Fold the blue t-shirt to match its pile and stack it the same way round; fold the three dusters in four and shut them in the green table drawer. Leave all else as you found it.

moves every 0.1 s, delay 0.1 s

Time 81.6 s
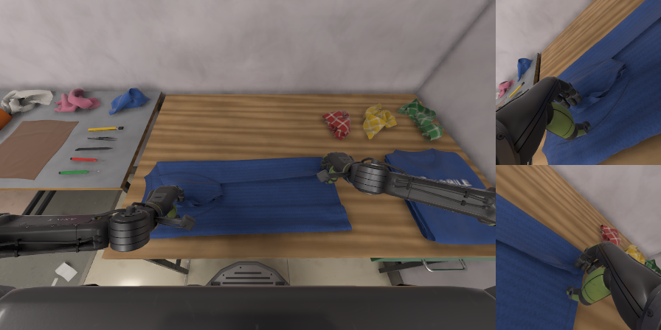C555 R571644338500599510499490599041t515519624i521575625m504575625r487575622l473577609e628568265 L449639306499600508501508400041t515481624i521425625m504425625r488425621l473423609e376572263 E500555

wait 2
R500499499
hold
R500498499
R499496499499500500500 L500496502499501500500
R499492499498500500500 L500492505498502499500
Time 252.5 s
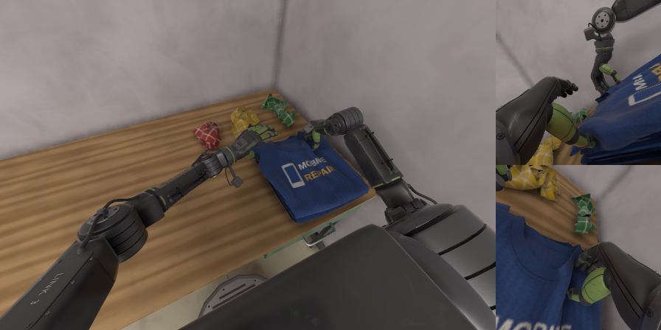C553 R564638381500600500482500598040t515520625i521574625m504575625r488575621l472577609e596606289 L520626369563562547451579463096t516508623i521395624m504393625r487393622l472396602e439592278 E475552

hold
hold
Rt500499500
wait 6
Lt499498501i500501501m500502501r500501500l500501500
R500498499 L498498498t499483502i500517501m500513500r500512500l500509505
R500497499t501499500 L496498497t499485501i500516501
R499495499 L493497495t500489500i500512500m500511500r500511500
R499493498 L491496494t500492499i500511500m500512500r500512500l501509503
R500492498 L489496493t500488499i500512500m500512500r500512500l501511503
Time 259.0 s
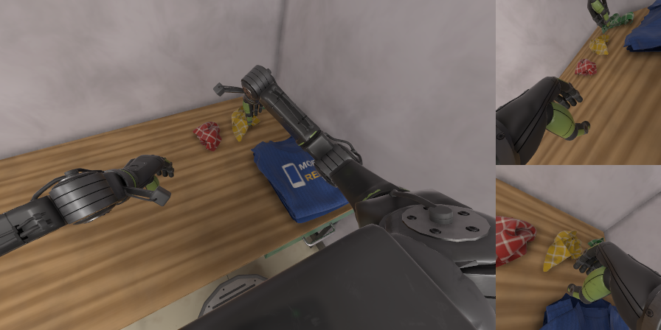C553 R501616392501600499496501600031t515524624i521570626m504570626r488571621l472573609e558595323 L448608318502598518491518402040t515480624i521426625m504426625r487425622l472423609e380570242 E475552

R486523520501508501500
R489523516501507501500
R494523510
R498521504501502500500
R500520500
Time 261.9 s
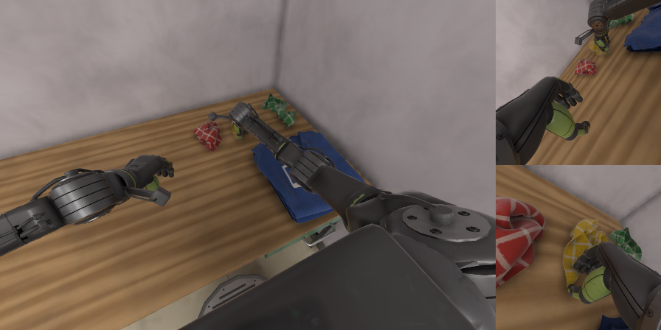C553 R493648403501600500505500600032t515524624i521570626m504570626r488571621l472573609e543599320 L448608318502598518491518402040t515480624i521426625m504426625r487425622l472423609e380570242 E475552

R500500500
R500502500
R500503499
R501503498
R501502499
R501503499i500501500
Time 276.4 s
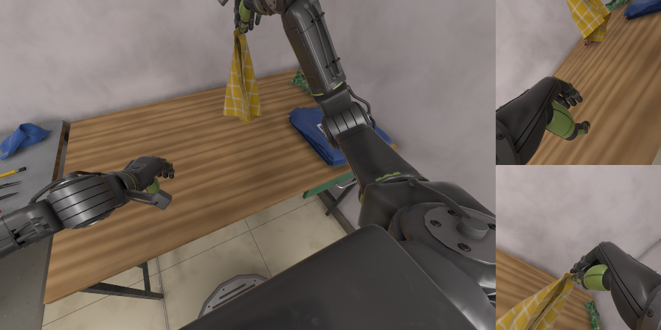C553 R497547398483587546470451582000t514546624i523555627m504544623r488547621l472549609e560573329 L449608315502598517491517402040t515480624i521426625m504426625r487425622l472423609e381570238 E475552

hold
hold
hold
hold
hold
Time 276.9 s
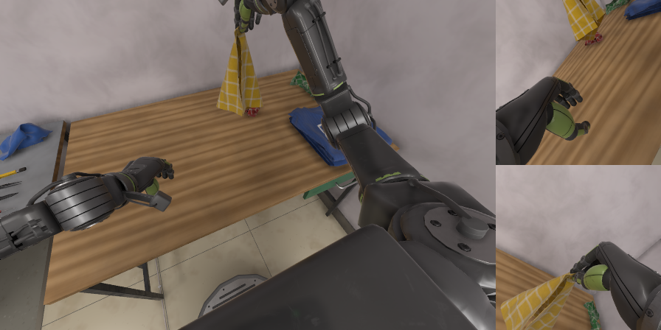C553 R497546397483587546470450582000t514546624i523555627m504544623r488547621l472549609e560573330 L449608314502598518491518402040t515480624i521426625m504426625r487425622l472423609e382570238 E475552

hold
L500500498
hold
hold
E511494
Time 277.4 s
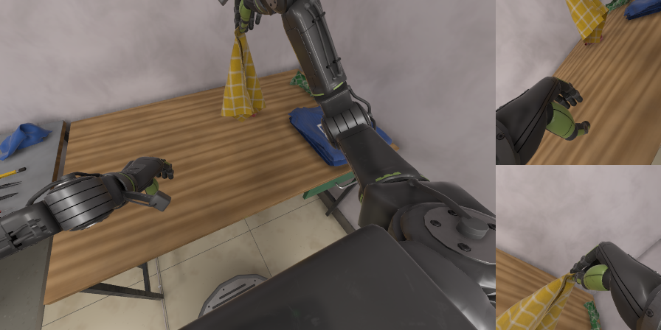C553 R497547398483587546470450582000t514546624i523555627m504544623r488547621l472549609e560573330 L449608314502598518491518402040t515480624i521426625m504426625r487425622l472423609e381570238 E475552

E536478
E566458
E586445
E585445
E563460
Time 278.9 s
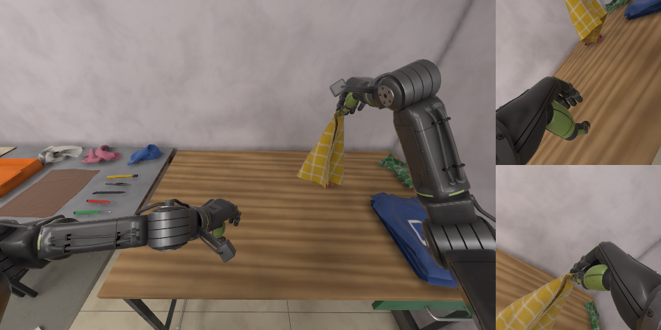C537 R568552381504587549507450587000t514546624i523555627m504544623r488547621l472549609e597579293 L490614326509598515451518415040t515480624i521426625m504426625r487425622l472423609e396576285 E500536

hold
hold
hold
R494500495500499500500 L499500498502500499500t500503500i500497500m500497500r500498500l500498500
R487499491500498500500 L498500497505500497500t500505500i500495500m500495500r500495500l500495500
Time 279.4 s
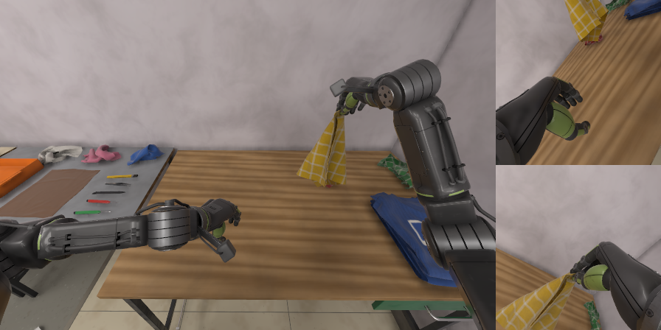C537 R568552381504587549507450587000t514546624i523555627m504544623r488547621l472549609e597579293 L490614326509598515451518415040t515480624i521426625m504426625r487425622l472423609e396576285 E500536

R478498488500496500500 L495499496507500496500
R473498486500495500500 L493499496509500495500
R470497484500495500500 L493499497510500494500
R470497484500495500500 L494500496510500494500
R471497485500495500500 L494500496510500495500
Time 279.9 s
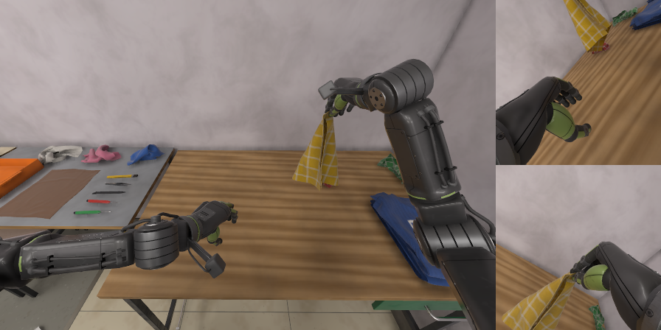C537 R557552375501587550502450587000t514546624i523555627m504544623r488547621l472549609e593579295 L488613326517594528453533418049t515485624i521421625m504421625r487420622l472418609e391579279 E500536

R471498485500495500500 L494500497510500495500
R471498485500495500500 L494500497510500494500
R471498485500495500500 L494500497511500494500
R472498484500495500500 L494500497511500494500
R472497484500495500500 L494500497510501495500
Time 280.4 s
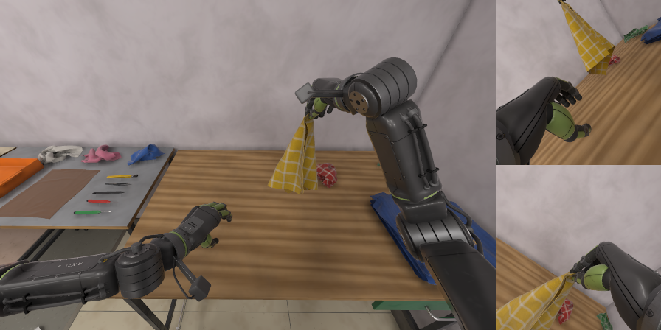C537 R541550368496587550494450587000t514546624i523555627m504544623r488547621l472549609e587579298 L485612326526585545458553426049t515485624i521421625m504421625r487420622l472418609e385585268 E500536

R472497485500495500500 L495500496510501495500
R473498486500495500500 L495500497510500495500
R478499488500496500500 L496500497508500495500
R484498491500497501500 L497501498506500497500
R492499494
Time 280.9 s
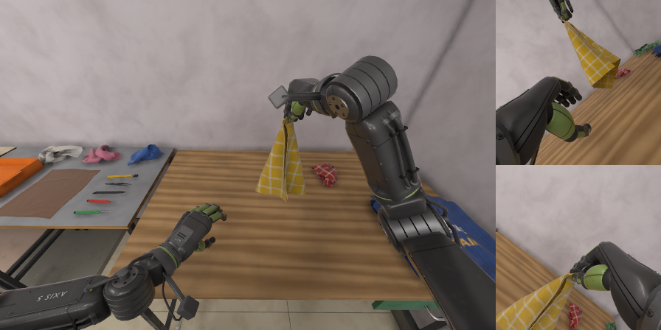C537 R526549361492587549486450586000t514546624i523555627m504544623r488547621l472549609e580578301 L482611325535573559463569437049t515485624i521421625m504421625r487420622l472418609e381589258 E500536

hold
hold
L501500498
hold
hold
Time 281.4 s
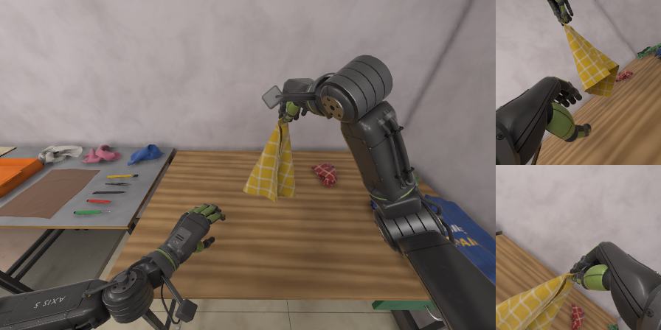C537 R524548360491587549485450585000t514546624i523555627m504544623r488547621l472549609e578578301 L481611325535571561464571439049t515485624i521421625m504421625r487420622l472418609e381590257 E500536

R502501498 L501501498
R502502498 L502502498
hold
hold
hold
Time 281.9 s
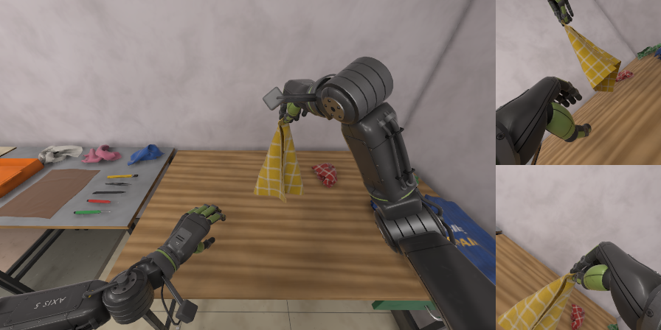C537 R524549360491587549485450585000t514546624i523555627m504544623r488547621l472549609e579578301 L482611325535571561464571439049t515485624i521421625m504421625r487420622l472418609e381590257 E500536

hold
hold
hold
hold
hold
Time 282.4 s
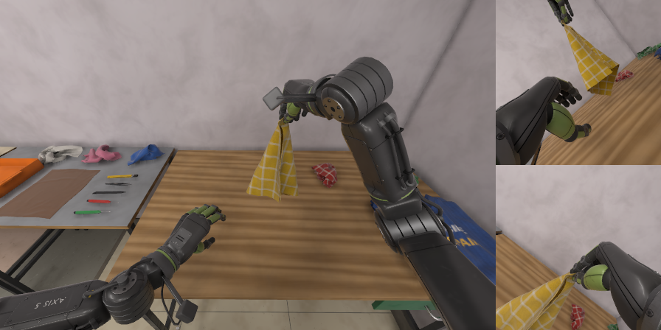C537 R524549360491587549485450585000t514546624i523555627m504544623r488547621l472549609e579578301 L482611325535571561464571439049t515485624i521421625m504421625r487420622l472418609e381590257 E500536

hold
hold
hold
hold
hold
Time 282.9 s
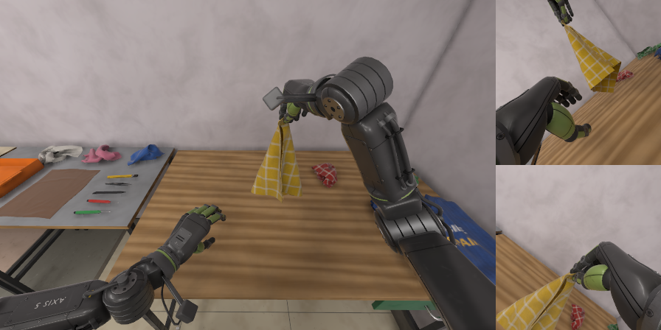C537 R524549360491587549485450585000t514546624i523555627m504544623r488547621l472549609e579578301 L482611325535571561464571439049t515485624i521421625m504421625r487420622l472418609e381590257 E500536

hold
hold
hold
hold
hold
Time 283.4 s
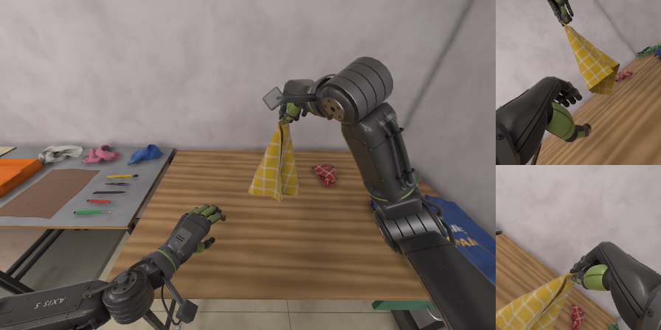C537 R524549360491587549485450585000t514546624i523555627m504544623r488547621l472549609e579578301 L482611325535571561464571439049t515485624i521421625m504421625r487420622l472418609e381590257 E500536

hold
hold
hold
hold
hold
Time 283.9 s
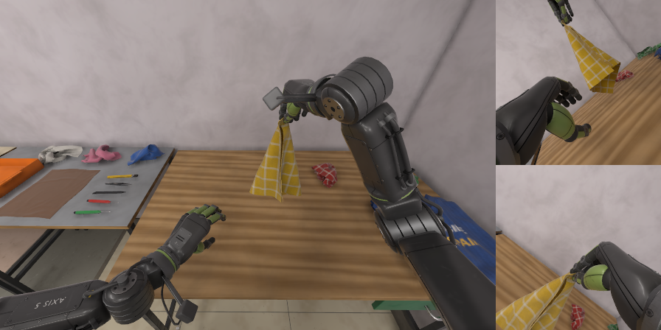C537 R524549360491587549485450585000t514546624i523555627m504544623r488547621l472549609e579578301 L482611325535571561464571439049t515485624i521421625m504421625r487420622l472418609e381590257 E500536

hold
hold
hold
hold
hold
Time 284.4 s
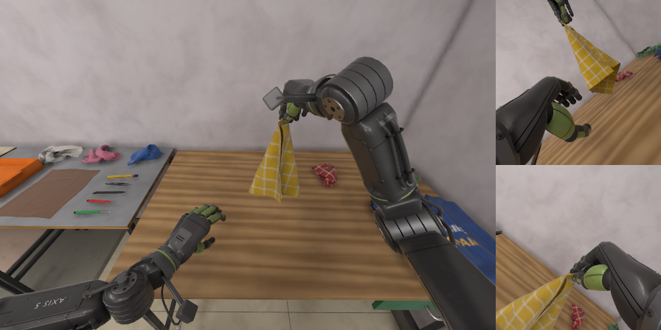C537 R524549360491587549485450585000t514546624i523555627m504544623r488547621l472549609e579578301 L482611325535571561464571439049t515485624i521421625m504421625r487420622l472418609e381590257 E500536

hold
hold
hold
hold
hold
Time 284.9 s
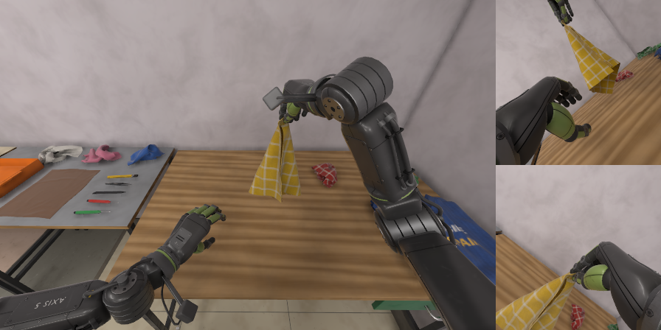C537 R524549360491587549485450585000t514546624i523555627m504544623r488547621l472549609e579578301 L482611325535571561464571439049t515485624i521421625m504421625r487420622l472418609e381590257 E500536

hold
hold
hold
hold
hold
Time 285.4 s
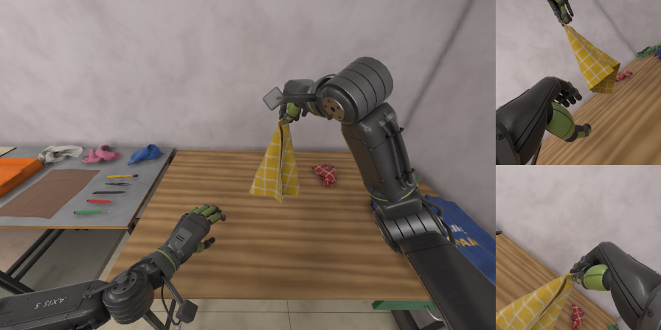C537 R524549360491587549485450585000t514546624i523555627m504544623r488547621l472549609e579578301 L482611325535571561464571439049t515485624i521421625m504421625r487420622l472418609e381590257 E500536

hold
hold
hold
hold
hold
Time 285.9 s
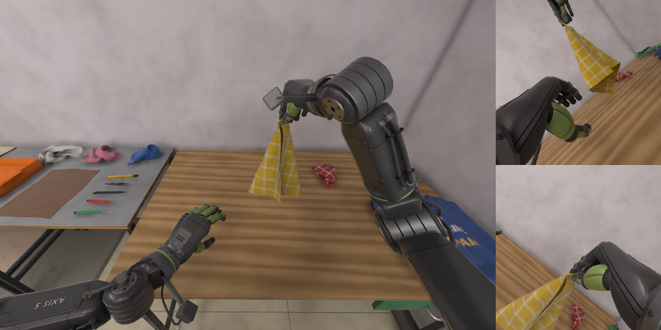C537 R524549360491587549485450585000t514546624i523555627m504544623r488547621l472549609e579578301 L482611325535571561464571439049t515485624i521421625m504421625r487420622l472418609e381590257 E500536

hold
hold
hold
hold
hold
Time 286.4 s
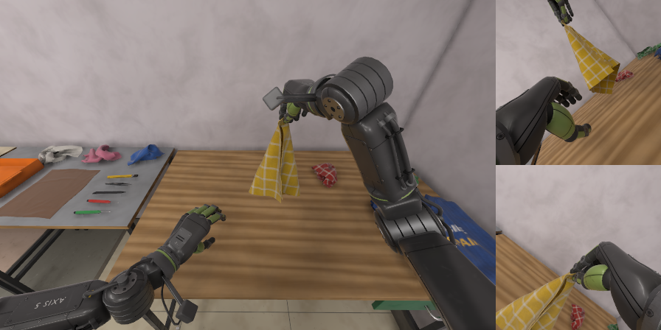C537 R524549360491587549485450585000t514546624i523555627m504544623r488547621l472549609e579578301 L482611325535571561464571439049t515485624i521421625m504421625r487420622l472418609e381590257 E500536

hold
hold
hold
hold
hold
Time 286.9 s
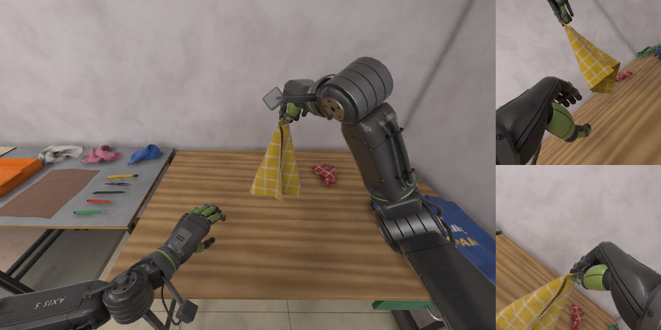C537 R524549360491587549485450585000t514546624i523555627m504544623r488547621l472549609e579578301 L482611325535571561464571439049t515485624i521421625m504421625r487420622l472418609e381590257 E500536

hold
hold
hold
hold
hold
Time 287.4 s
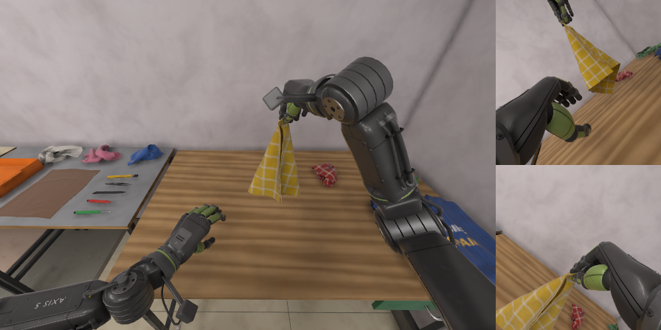C537 R524549360491587549485450585000t514546624i523555627m504544623r488547621l472549609e579578301 L482611325535571561464571439049t515485624i521421625m504421625r487420622l472418609e381590257 E500536

hold
hold
hold
hold
hold
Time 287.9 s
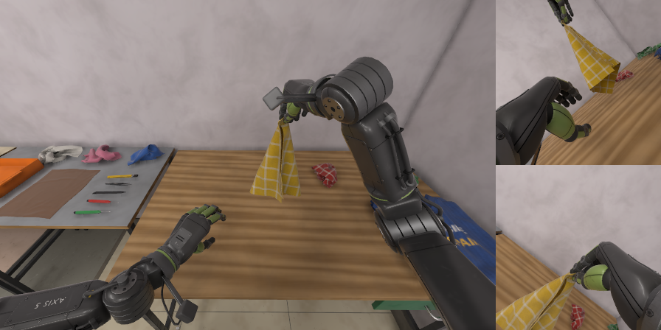C537 R524549360491587549485450585000t514546624i523555627m504544623r488547621l472549609e579578301 L482611325535571561464571439049t515485624i521421625m504421625r487420622l472418609e381590257 E500536

hold
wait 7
R499500498500501500500 L501501499500499497500t500498500r500503500l500503500
R497500499500502500500 L501501499500497493500t501493499i500503500m500501500
R494500499500503500500 L501501499499495490500t500498500m500503500e506510501
R492500499500504500500 L501501500499494487500t500493500i500503500m500502500
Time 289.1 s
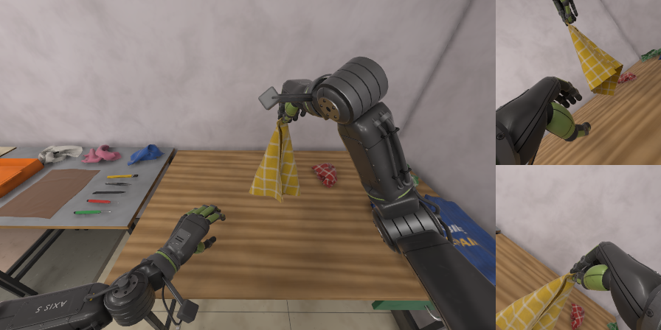C537 R523549360492587549487450586000t514546624i523555627m504544623r488547621l472549609e578578302 L482611325538569562471573438044t515481624i521422625m504421625r487423622l472421609e382591256 E500536

R492500500501505500500 L501502500500494486500t500502500i500501500m500502500
R492500500501505500500 L501502500499493486500t500502500
R492500500500505500500 L502501500499493486500
R492500500500504500500 L502501500499493486500
R492500500500504500500e494494503 L502502500499494486500e511515501
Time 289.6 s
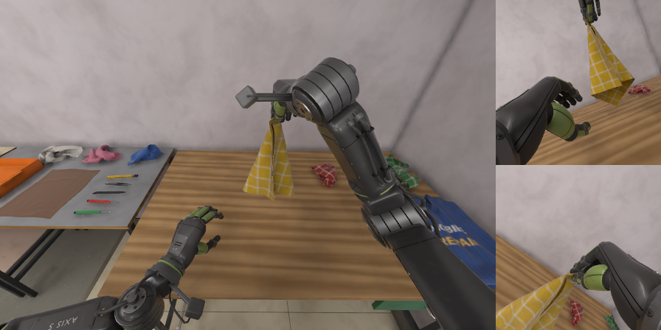C537 R519549361497587550494450586000t514546624i523555627m504544623r488547621l472549609e573576303 L482611326547559566498575434043t515482624i521424625m504424625r487423622l472421609e385600253 E500536

R492501499500505500500e496491503 L502502500499494486500
R493500499500505501500e497493502 L502502500499493487500
R492500500500504501500e495493502 L502502499500493487500
R492500500500504500500e496493502 L502501500500493486500
R492501500500505500500e495493502 L502502500499494486500
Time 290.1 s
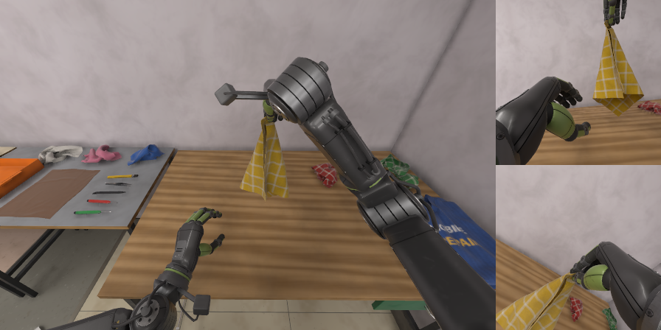C537 R514549362501587550502450587000t514546624i523555627m504544623r488547621l472549609e570571305 L483611327552547571526571434043t515482624i521424625m504424625r487423622l472421609e390608250 E500536

R492500500500505500500e494492502 L502501500499494486500
R492500500500505500500e493492502 L502501500499493486500
R492500499500504500500e493492502 L503501500499493486500
R493500500500504501500e492491502 L503502500499493486500
R493501500500505501500e494493501 L503502500499494486500
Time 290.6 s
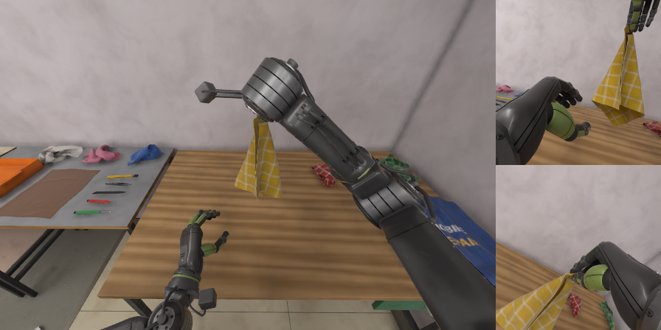C537 R509549363506587550509450586000t514546624i523555627m504544623r488547621l472549609e566565306 L484611328554534577551559438043t515482624i521424625m504424625r487423622l472421609e398616247 E500536

R492500500500505500500e493493501 L503501500499494486500
R492500500500504500500e492491501 L502501500499493486500
R492501500500504500500e492494501 L502502499499493486500
R492499499501505500500e490492501 L503501500499493487500
R492501499500505500500e489491502 L503502500499494487500
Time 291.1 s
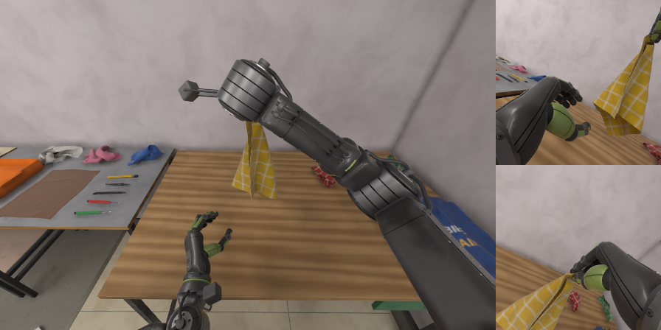C537 R505549364510587549517450585000t514546624i523555627m504544623r488547621l472549609e562560307 L484611329552522583572541444043t515482624i521424625m504424625r487423622l472421609e407623244 E500536

R492500500500505500500 L503500500500494486500
R492500500500504500500 L503501500499493486500
R492501500500504500500 L503502500499493486500
R493500500500505501500 L503501500499494486500
R493500500500505500500 L503501500499494486500
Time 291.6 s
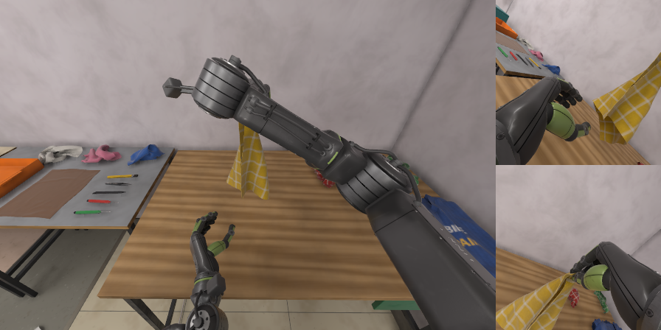C537 R500549364514587548524450583000t514546624i523555627m504544623r488547621l472549609e556556307 L485611330545510589587519454043t515482624i521424625m504424625r487423622l472421609e418630242 E500536

R492500500500504500500 L503501500499493487500
R493500499500503500500 L502501500499494489500
R496501499500503500500e494495499 L502501499499496492500e512502507
hold
L502500499
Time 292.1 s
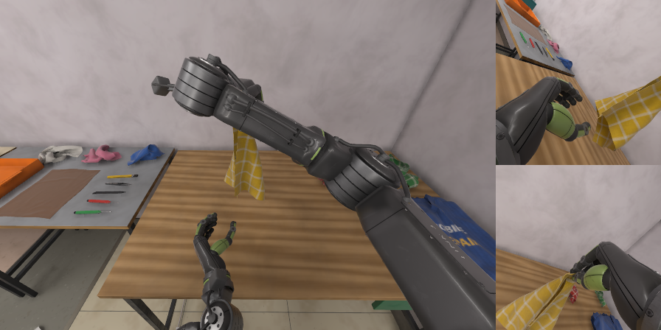C537 R497549365518587547530450581000t514546624i523555627m504544623r488547621l472549609e550553307 L485611331538504593593500462043t515482624i521424625m504424625r487423622l472421609e427633241 E500536

R501500498
hold
hold
hold
hold
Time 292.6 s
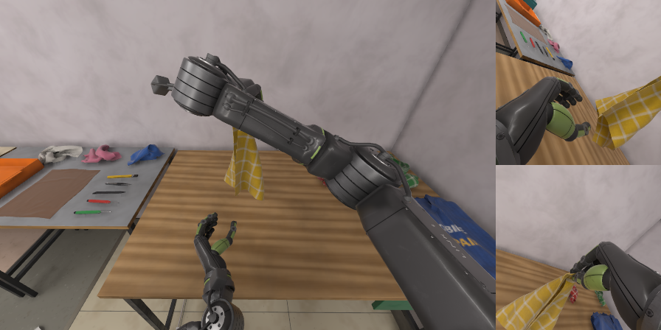C537 R497549365518587547530450581000t514546624i523555627m504544623r488547621l472549609e550552307 L485611331538504593593500462043t515482624i521424625m504424625r487423622l472421609e428633241 E500536

hold
hold
hold
hold
hold
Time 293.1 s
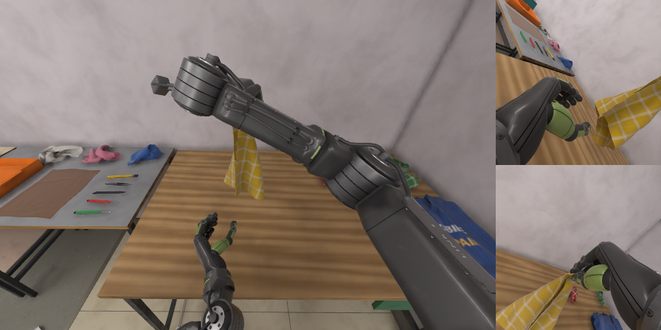C537 R497549365518587547530450581000t514546624i523555627m504544623r488547621l472549609e550552307 L485611331538504593593500462043t515482624i521424625m504424625r487423622l472421609e428633241 E500536

hold
hold
hold
hold
hold
hold
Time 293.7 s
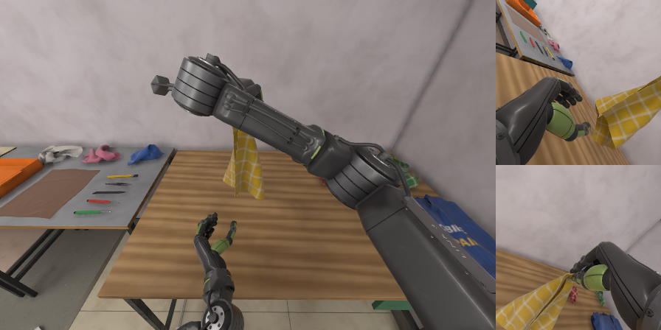C537 R497549365518587547530450581000t514546624i523555627m504544623r488547621l472549609e550552307 L485611331538504593593500462043t515482624i521424625m504424625r487423622l472421609e428633241 E500536

hold
hold
hold
hold
hold
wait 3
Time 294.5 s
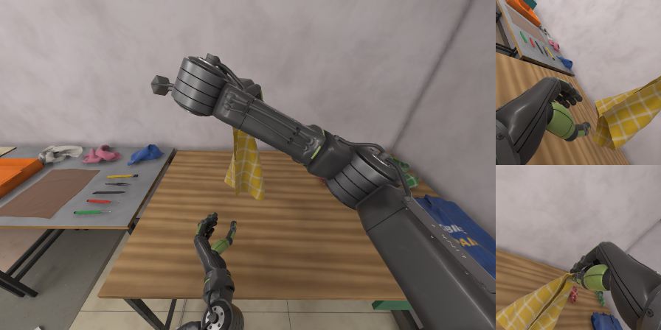C537 R497549365518587547530450581000t514546624i523555627m504544623r488547621l472549609e550552307 L485611331538504593593500462043t515482624i521424625m504424625r487423622l472421609e428633241 E500536

hold
hold
hold
hold
hold
L503501504501500500500t500495500i500505500m500504500r500505500l500504500
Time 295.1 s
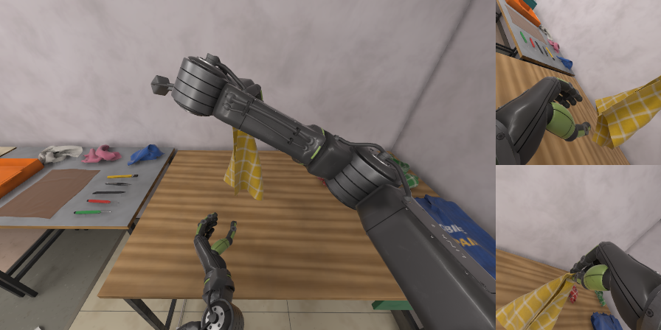C537 R497549365518587547530450581000t514546624i523555627m504544623r488547621l472549609e550552307 L485611331538504593593500462043t515482624i521424625m504424625r487423622l472421609e428633241 E500536

L505502511
L508502518501499499500i500505500m500504500r500505500l500504500
L510503522501499499500t500497500i500505500m500504500r500505500l500505500
L510503522501499500500t500497500m500504500l500505500
L509503521501498500500t500497500m500504500
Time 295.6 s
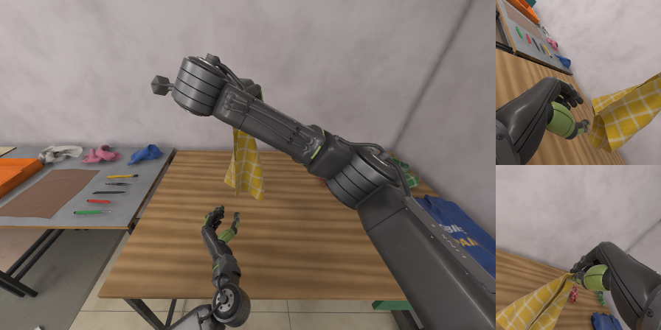C537 R497549365518587547530450581000t514546624i523555627m504544623r488547621l472549609e550552307 L489612340537502593593500463031t515477624i521431625m504430625r487430622l472427609e432633246 E500536

L508502518i500501500m500500501
L507501516501499500500t501490498i500506499m500502500e511495520
L506500514501499500500t500497500i500502500m500501500
L505500513501499500500t500492498i500504499m500504499
L504501511500499500500t499504501i500496500m500500501
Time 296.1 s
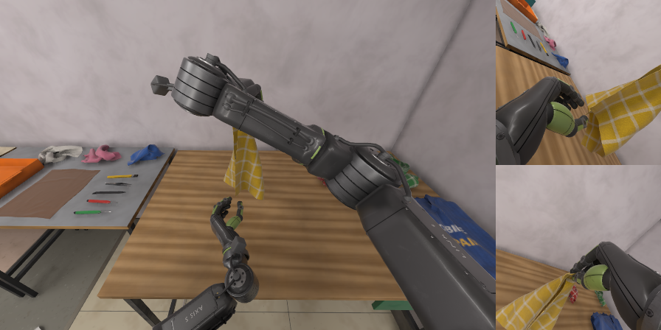C537 R497549365518587547530450581000t514546624i523555627m504544623r488547621l472549609e550552307 L492612350534500594594500466021t516470623i521436625m504433625r487432622l472430609e438632253 E500536

L504500510500498500500m500499500
L504500508
L504500507500499500500i500499501
L502500505500499500500
L501500502
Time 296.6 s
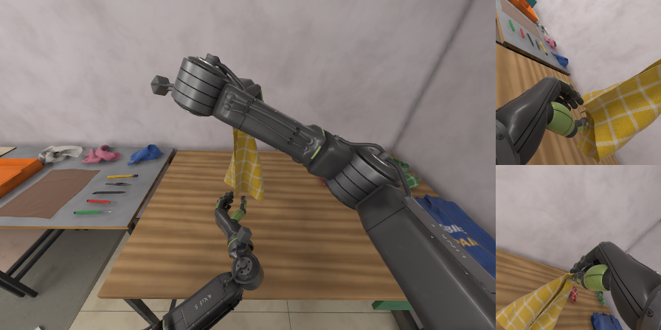C537 R497549365518587547530450581000t514546624i523555627m504544623r488547621l472549609e550552307 L494612355532500595595500468026t515473624i521432625m504433625r487432622l472430609e443631257 E500536

L501501500
hold
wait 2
Lt500495500i500506500m500504500r500506500l500505500
hold
Li500507499m500504500r500506500l500506500
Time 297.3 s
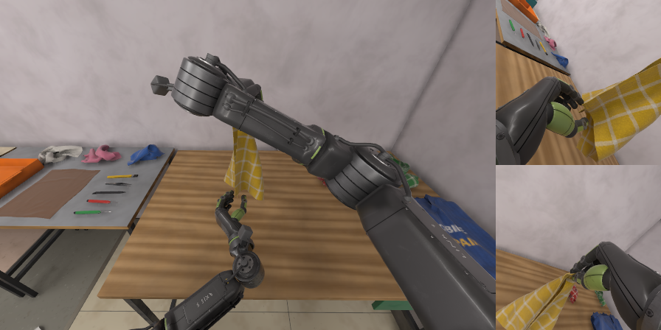C537 R497549365518587547530450581000t514546624i523555627m504544623r488547621l472549609e550552307 L494613356532500595595500468024t515472624i521434626m504433625r487433622l472431609e443631258 E500536

Lt500496500i500507499m500504500r500506500l500506500
Lt500496500m500504500r500506500l500506500
Lt500496500i500504500m500505500r500506500l500506500
Lt500496500i500504500m500505500r500506500l501506500
Lt500496500i500504500m500505500r500506500l501506500
